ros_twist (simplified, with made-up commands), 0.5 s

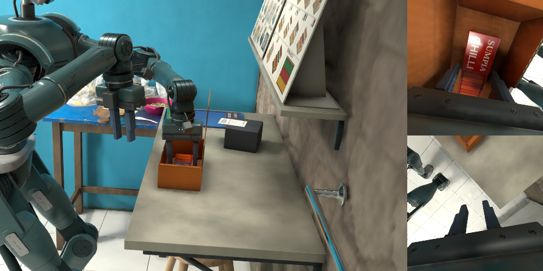R 323 -313 184, 11 -2 -99, 82 -56 10, 30. L 475 -120 36, 5 -1 -100, -99 10 -5, 60. Base. Camera 413 -1416 603, 8 93 -35, 100 -6 7

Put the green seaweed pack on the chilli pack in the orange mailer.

right_twist: {linear: {x: 0.000, y: 0.000, z: 0.000}, angular: {x: 0.00, y: 0.00, z: 0.00}}
right_gripper: {position: 0.030}
left_twist: {linear: {x: -0.002, y: 0.028, z: 0.084}, angular: {x: 0.00, y: 0.00, z: 0.00}}
left_gripper: {position: 0.060}
cmd_vel: {linear: {x: 0.000, y: 0.000}, angular: {z: 0.000}}
